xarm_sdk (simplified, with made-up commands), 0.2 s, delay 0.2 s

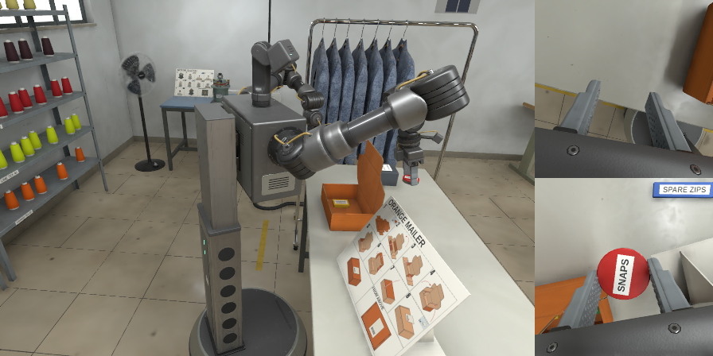R 476 -293 300, 23 -9 -97, -38 -93 0, 50. L 455 248 150, 24 -10 -97, -38 -92 0, 49. Base. Camera -345 -1034 795, 34 82 -45, 93 -37 2
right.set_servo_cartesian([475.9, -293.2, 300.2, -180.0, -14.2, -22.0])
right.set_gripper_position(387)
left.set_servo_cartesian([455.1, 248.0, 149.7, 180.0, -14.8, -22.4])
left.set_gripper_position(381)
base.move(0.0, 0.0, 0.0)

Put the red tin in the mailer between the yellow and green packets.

right.set_servo_cartesian([426.6, -191.1, 348.7, -180.0, -13.9, -22.1])
right.set_gripper_position(316)
left.set_servo_cartesian([455.1, 247.9, 150.0, 179.9, -14.8, -22.4])
